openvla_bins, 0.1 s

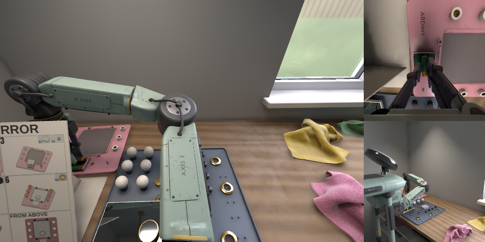R -370 120 499, 0 83 56, -10 -56 82, 13. Base. Camera 444, 0 -83 -56

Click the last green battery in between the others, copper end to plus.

128 130 130 128 128 128 18 128 128 128
